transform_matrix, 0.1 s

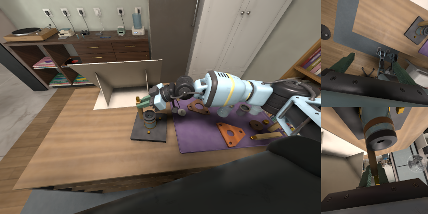R 534 -16 144, 28 82 -50, -94 33 0, 19. L 329 300 383, 0 0 -100, 0 -100 0, 110. Base. Camera 197 -20 503, 62 -17 -76, -26 -97 0
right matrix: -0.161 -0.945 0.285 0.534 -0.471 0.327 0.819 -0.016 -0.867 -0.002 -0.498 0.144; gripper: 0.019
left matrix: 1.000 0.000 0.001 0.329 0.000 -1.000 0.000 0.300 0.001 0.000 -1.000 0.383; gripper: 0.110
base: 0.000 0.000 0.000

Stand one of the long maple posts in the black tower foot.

right matrix: -0.161 -0.945 0.285 0.534 -0.471 0.327 0.819 -0.016 -0.867 -0.002 -0.498 0.138; gripper: 0.000
